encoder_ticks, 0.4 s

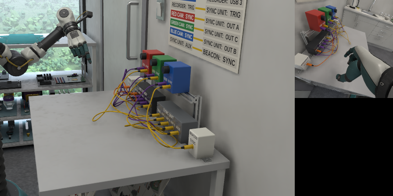R joints 42 -15 90 -63 -110 90, 533 -262 170, 36 -15 -92, -30 -95 4, 47, tips 15 4 124, 15 89 124, 6 43 74, -10 40 66, -22 39 60. Torso joints 292. Base. Camera -37 -1670 494, 50 81 -31, 85 -52 3
2524,1874,3069,1332,794,3076,47,15,4,124,15,89,124,6,43,74,-10,40,66,-22,39,60,292,0,0,2048

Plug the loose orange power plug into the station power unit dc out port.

done
